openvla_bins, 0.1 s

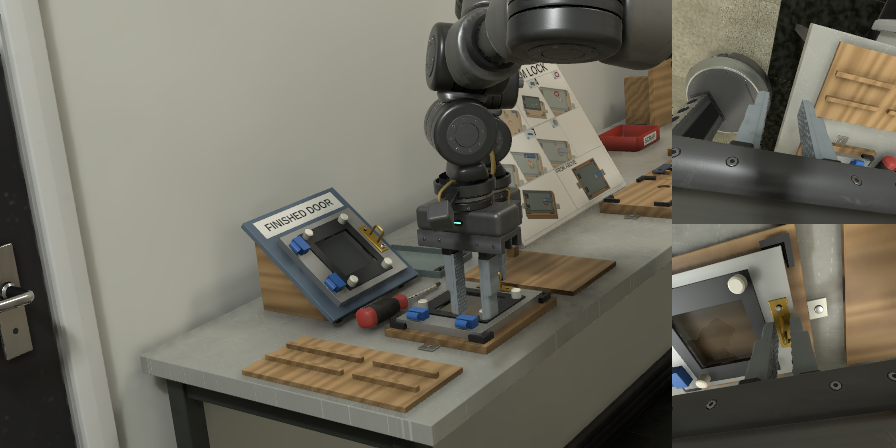R 234 75 1590, 11 96 27, 62 -28 74, 15. L 161 94 1249, 11 96 27, -78 -8 62, 31. Base. Camera 560, -11 -96 -27

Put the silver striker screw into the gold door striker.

127 121 126 128 128 128 35 128 128 128 128 128 128 71 128 128 128
